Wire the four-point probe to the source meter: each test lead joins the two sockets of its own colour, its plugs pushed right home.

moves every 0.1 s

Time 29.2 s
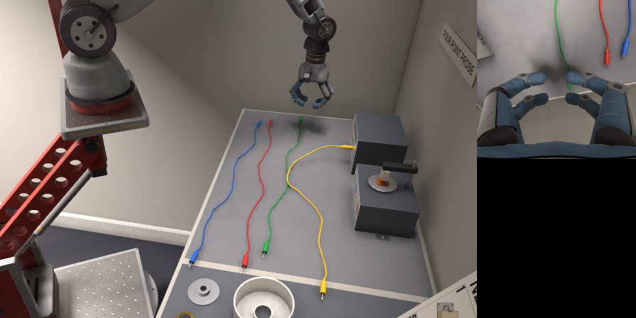C534 R559644546500600500407500537025t519479631i518520631m482521631r482479631e498513524

R491522524500487500500
R494524516501491500500
R497522508501496500500
R499517502
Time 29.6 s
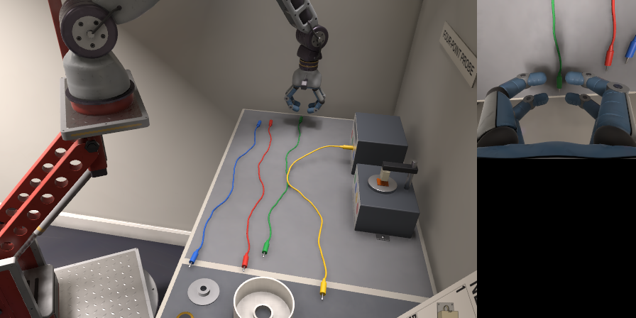C534 R557654553500600500403500524025t519479631i518520631m482521631r482479631e499519529

R500511501500500500500
R500506500
R500503500
R500502500
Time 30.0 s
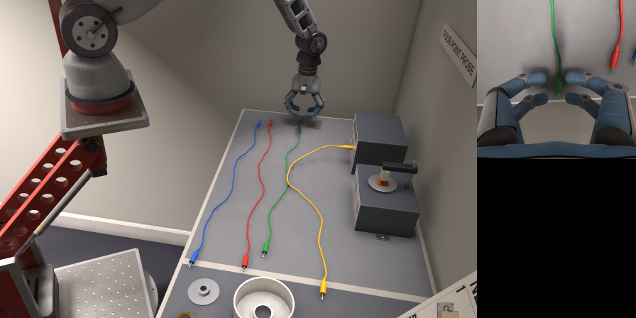C534 R556657553500600500403500524025t519479631i518520631m482521631r482479631e500522530

hold
hold
hold
hold
R498509500500501500500
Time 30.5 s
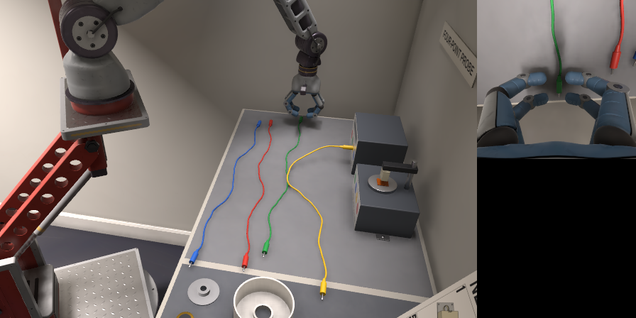C534 R556658553500600500403500524025t519479631i518520631m482521631r482479631e501522530

R496518501500502500500
R496521501
R498517500
R499513500
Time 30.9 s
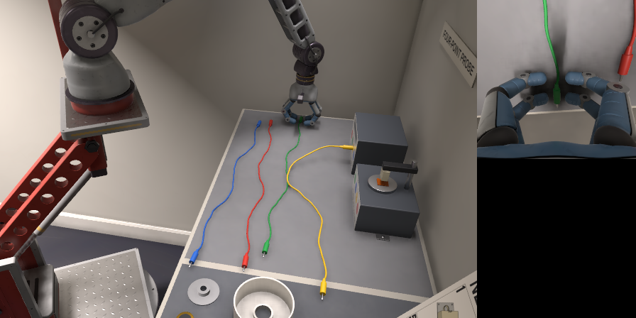C534 R555666553500600500403500526025t519479631i518520631m482521631r482479631e502527531

R500509500
R500504500
R500502500
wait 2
Rt500503500i500496500m500496500r500504500
Rt500505500i500495500m500495500r500505500
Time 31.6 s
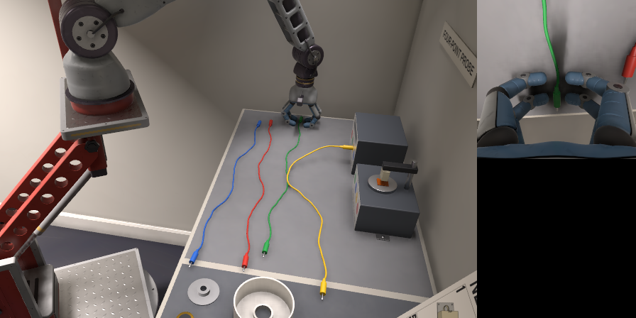C534 R555667553500600500403500526025t519479631i518520631m482521631r482479631e503528531

Ri500495500m500495500r500505500
Rt500503500i500495500m500495500r500505500
Rt500503500i500495500m500495500r500505500
Ri500495500m500495500r500505500
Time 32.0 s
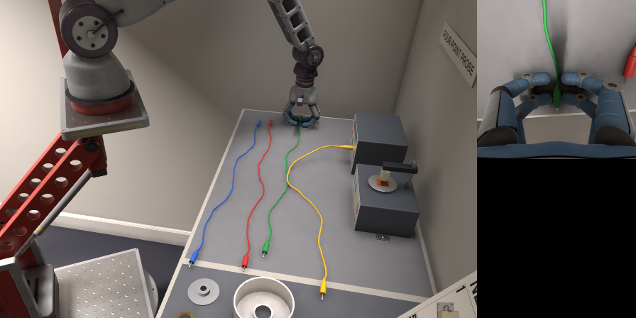C534 R555667553500600500403500526012t519485630i518513630m482514630r482486630e503529531

Rt500503500i500495500m500495500r500505500
Rt500504500i500495500m500501500r500499500
Rt500504500i500495500m500501500r500499500
Rt500504500i500495500
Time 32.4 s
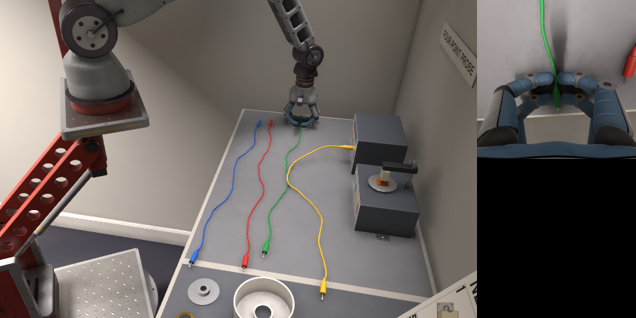C534 R555667553500600500403500526003t519489630i518508630m482513630r482487630e503528531

Rt500504500i500495500
Rt500504500i500495500
Rt500504500i500495500
Rt500503497i500494496m500494497r500506497
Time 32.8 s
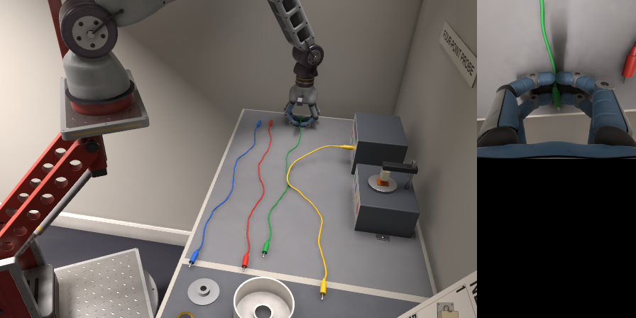C534 R555667553500600500403500526000t519491631i518507631m482513631r482487631e503528531

Rt500511492i500482488m500483490r500518490
Rt500518486i500474477m500474481r500526481
Rt500519485i500472476m500473480r500527479
Rr500527479
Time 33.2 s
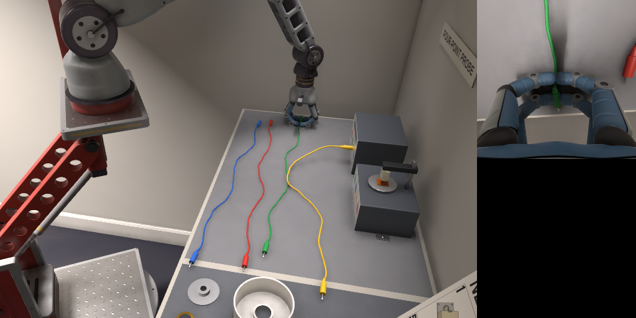C534 R555667553500600500403500526000t519492630i518506630m482510629r482489629e503529531

Rr500527480
hold
Rt499518486
R500497500
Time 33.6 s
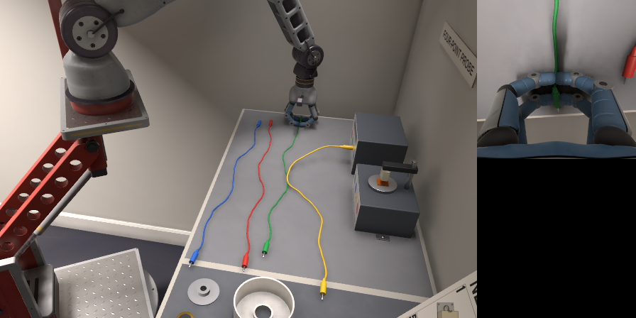C534 R555667553500600500403500526000t519493629i518505630m482510629r482489629e503529531

R500487499500501500500
R501476498500503500500i500472475
R502468496500508500500
R502467493500513500500
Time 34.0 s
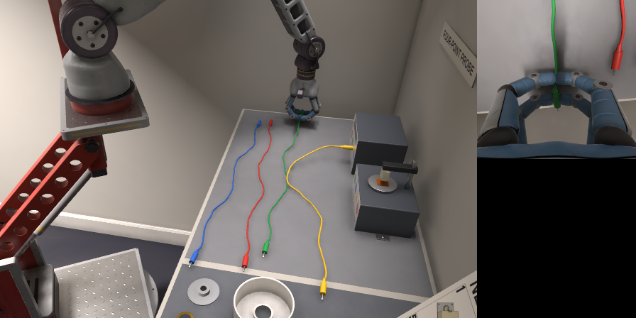C534 R555660553500600500404500529000t519493630i518505631m482510629r482489629e501522530

R503469490500516500500
R504472489500518500500
R504475489500519500500
R503477488500519500500
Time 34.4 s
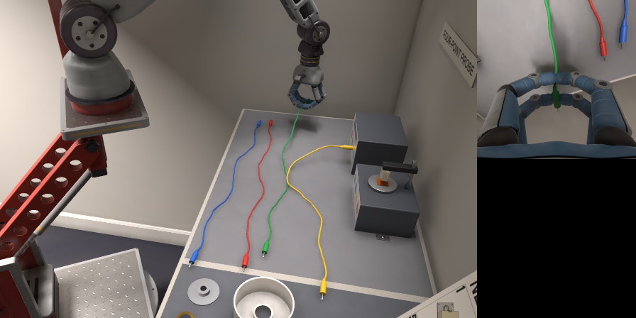C534 R557646548501600500416500554000t519493630i518505631m482510629r482489629e497513526

R503480487499519500500
R504483486499519499500
R503488484498519499500t500518485
R503492482498519499500
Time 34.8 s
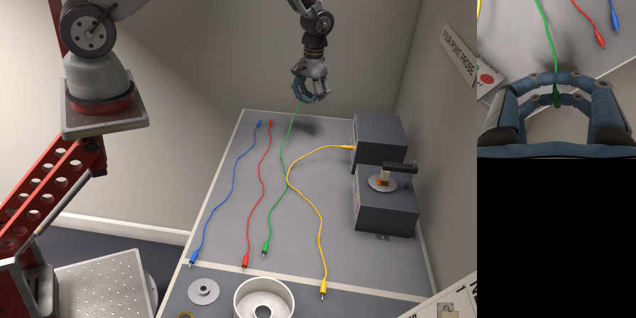C534 R558640543502600499432502573000t519493630i518505631m482510629r482489629e495508522

R503498481497519498500
R503501479497519498500
R502502479497518498500
R503503478496518498500
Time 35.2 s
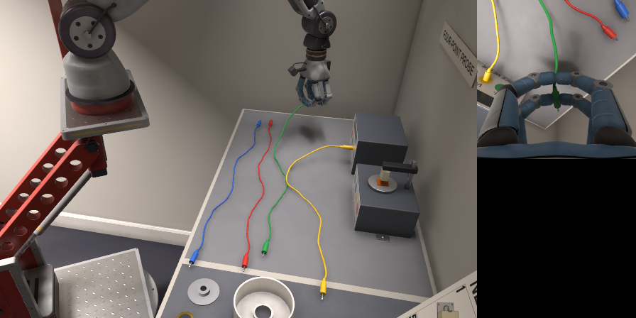C534 R559639533503600494458506591000t519493630i518505631m482510629r482489629e496507518

R503504479496519498500
R503504478496519499500
R502504479496519499500
R503504479495518499500
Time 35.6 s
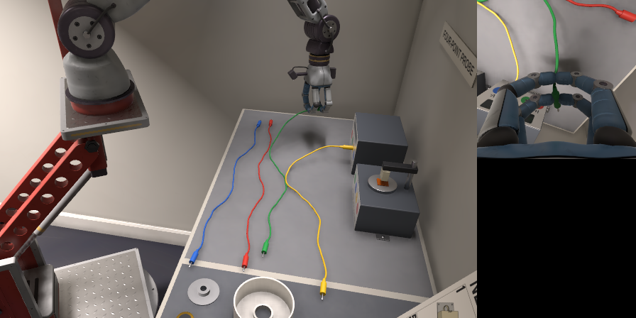C534 R561640524503599488485512598000t519493630i518505631m482510629r482489629e497508516

R503504478495518499500
R504504478496519500500t499519485
R504505479496519500500
R507511480495517500500
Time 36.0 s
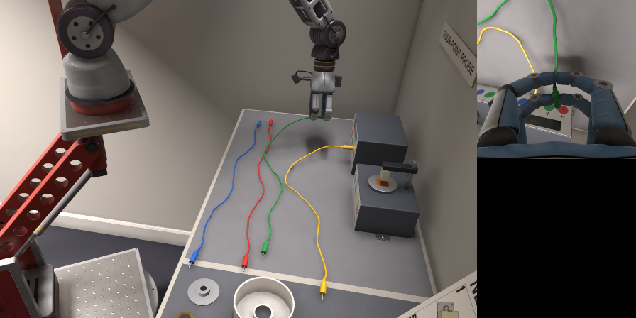C534 R562642516499598482509518598000t519493630i518505631m482510629r482489629e500511513

R511521483494513500500
R514527488494508501500
R513525494496503501500
R511520497
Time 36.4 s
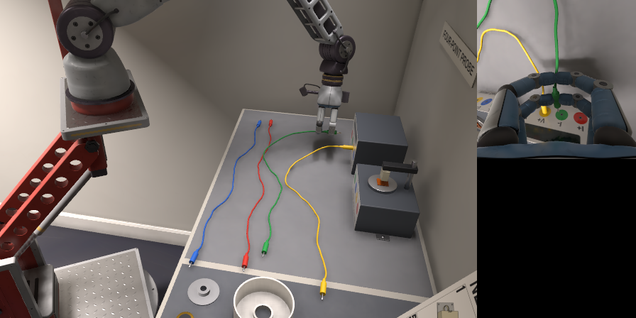C534 R567652509495597475525526593000t519493630i518505631m482510629r482489629e506523512

R508513499499500500500
R505508499
R503505500
hold
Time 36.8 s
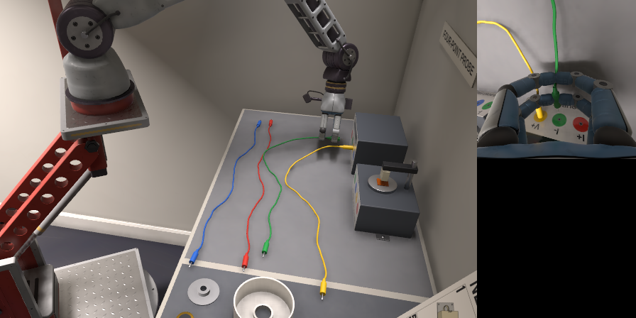C534 R570656509494596474525527593000t519493630i518505631m482510629r482489629e508528512

R501501500
hold
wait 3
R505500499500502499500
R510501498500503499500
